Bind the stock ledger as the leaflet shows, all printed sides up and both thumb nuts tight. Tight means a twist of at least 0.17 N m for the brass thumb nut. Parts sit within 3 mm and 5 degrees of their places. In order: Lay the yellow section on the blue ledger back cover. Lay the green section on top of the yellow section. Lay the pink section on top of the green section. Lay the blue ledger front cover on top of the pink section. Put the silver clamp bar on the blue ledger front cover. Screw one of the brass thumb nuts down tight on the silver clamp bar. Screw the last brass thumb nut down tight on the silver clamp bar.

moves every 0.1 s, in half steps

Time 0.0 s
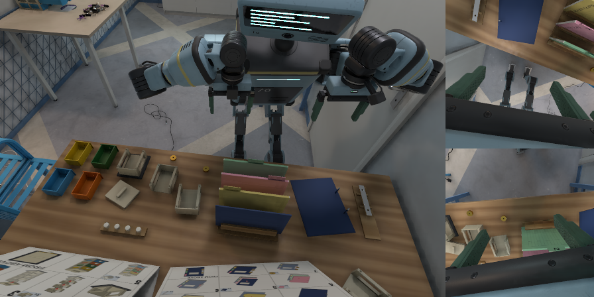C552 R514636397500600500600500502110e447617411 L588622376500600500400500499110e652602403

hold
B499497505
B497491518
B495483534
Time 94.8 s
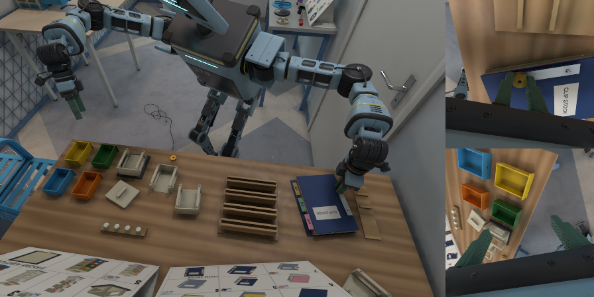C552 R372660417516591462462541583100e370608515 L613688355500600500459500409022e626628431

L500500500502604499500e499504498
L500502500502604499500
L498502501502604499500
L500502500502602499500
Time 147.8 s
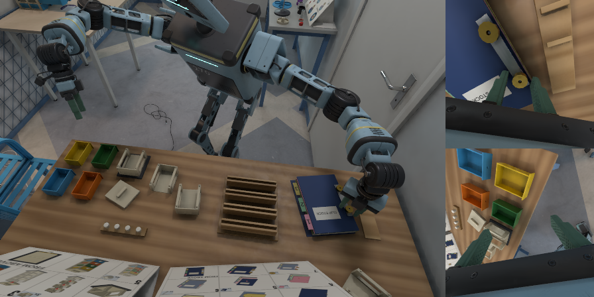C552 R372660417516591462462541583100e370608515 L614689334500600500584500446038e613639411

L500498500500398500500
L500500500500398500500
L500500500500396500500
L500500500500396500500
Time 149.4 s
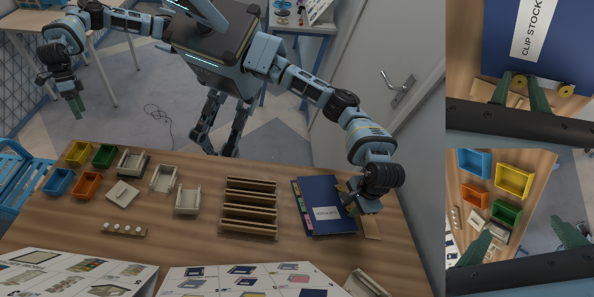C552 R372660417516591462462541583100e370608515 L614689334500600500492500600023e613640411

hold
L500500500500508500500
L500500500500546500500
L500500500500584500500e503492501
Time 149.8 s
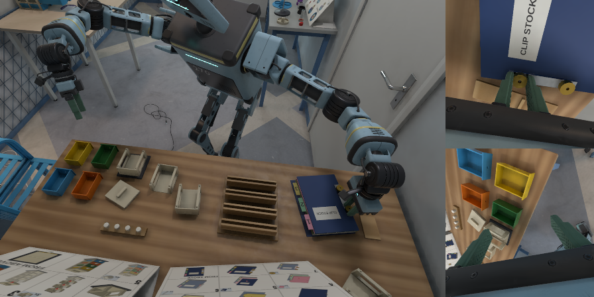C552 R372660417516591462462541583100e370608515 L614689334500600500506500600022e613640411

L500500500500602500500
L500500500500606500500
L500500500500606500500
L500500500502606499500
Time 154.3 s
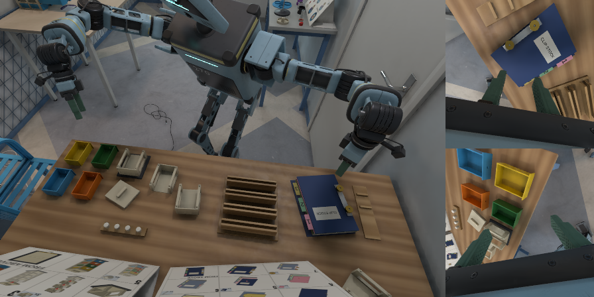C552 R372660417516591462462541583100e370608515 L602655353500600500429500430045e622628423

hold
hold
hold
hold
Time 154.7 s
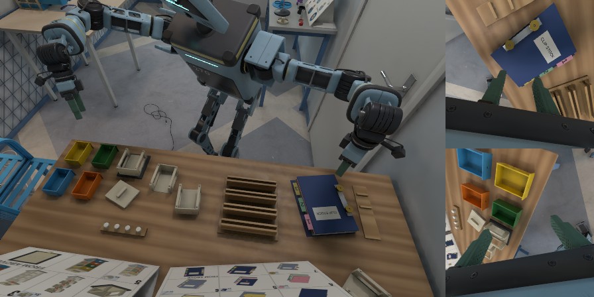C552 R372660417516591462462541583100e370608515 L602655353500600500429500430045e622628423

hold
hold
hold
hold
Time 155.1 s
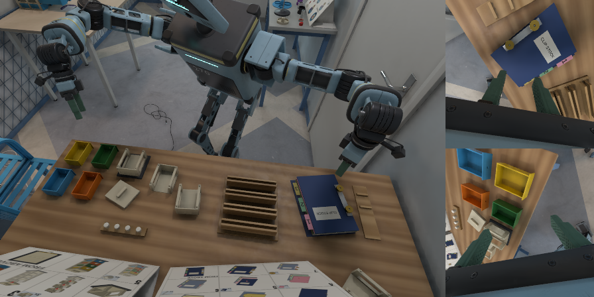C552 R372660417516591462462541583100e370608515 L602655353500600500429500430045e622628423

done
